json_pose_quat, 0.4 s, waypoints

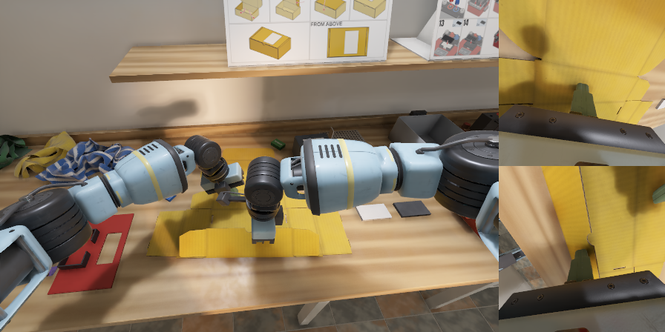R 429 -28 50, -1 0 -100, 100 1 -1, 0. L 576 39 15, 4 -36 -93, 4 -93 36, 0. Base. Head 0 46. Camera 164 0 570, 70 0 -71, 0 -100 0
{"right": {"position": [0.429, -0.028, 0.050], "rotation": [0.004, -0.703, -0.711, 0.004], "gripper": 0.000}, "left": {"position": [0.576, 0.039, 0.015], "rotation": [0.183, 0.983, 0.023, 0.014], "gripper": 0.000}, "base": [0.000, 0.000, 0.000], "head": [-0.001, 0.795]}

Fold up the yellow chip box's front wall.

{"right": {"position": [0.398, -0.035, 0.064], "rotation": [-0.021, -0.753, -0.658, -0.025]}, "left": {"position": [0.570, 0.041, -0.002], "rotation": [0.175, 0.984, 0.023, 0.001]}}
